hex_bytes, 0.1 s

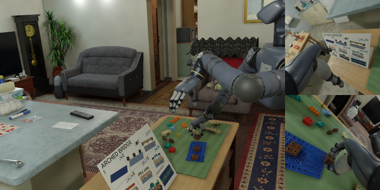R 287 736 1523, -4 100 4, -93 -5 37, 26, tips 15 25 124, 23 66 125, 6 66 125, -10 43 56, -22 42 51. L 153 398 1117, 0 100 0, 93 0 38, 96, tips 15 12 123, 21 -106 124, 4 -106 125, -13 -107 122, -28 -104 102. Base. Camera 792, -2 29 96, 100 6 0

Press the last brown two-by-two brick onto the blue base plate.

82F7E181A7FC7F97B4E26800800800800800800800800800800800800800800800800800800800800800000800800800800800800800800800800800800800800800800800800
